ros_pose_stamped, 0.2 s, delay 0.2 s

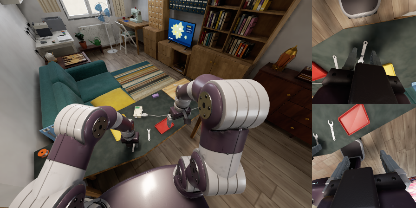R 316 -267 183, 0 0 -100, 0 -100 0, 94. L 345 6 31, 0 0 -100, 34 94 0, 42. Base. Camera 16 -29 718, 65 -24 -73, -34 -94 0
right_pose: {position: {x: 0.3162, y: -0.2671, z: 0.1826}, orientation: {x: -1.000, y: 0.000, z: 0.001, w: 0.001}}
right_gripper: {position: 0.0940}
left_pose: {position: {x: 0.3453, y: 0.0064, z: 0.0313}, orientation: {x: -0.171, y: -0.985, z: -0.001, w: 0.001}}
left_gripper: {position: 0.0424}
base: {forward: 0.0000, left: 0.0000, turn_left: 0.000}

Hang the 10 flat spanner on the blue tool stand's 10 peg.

right_pose: {position: {x: 0.3163, y: -0.2672, z: 0.1826}, orientation: {x: -1.000, y: 0.000, z: 0.001, w: 0.000}}
left_pose: {position: {x: 0.3476, y: 0.0048, z: 0.0146}, orientation: {x: -0.160, y: -0.987, z: -0.002, w: 0.002}}
left_gripper: {position: 0.0204}
